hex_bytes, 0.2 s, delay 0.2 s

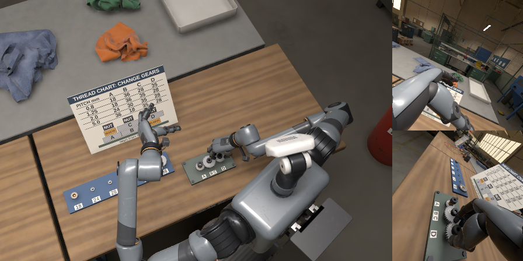R 111 1654 714, 2 100 0, -100 2 9, 30, tips 17 23 124, 26 70 125, 6 70 125, -13 40 66. L -104 1217 661, 53 45 72, 79 5 -61, 96, tips 17 13 122, 29 -106 123, 6 -107 125, -18 -107 121. Base. Camera 2581, 0 89 45, 100 0 0

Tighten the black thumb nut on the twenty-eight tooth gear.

7FA7F38067F480B3F8AEF800800800800800800800800800800800800800800800800800800000800800800800800800800800800800800800800800800
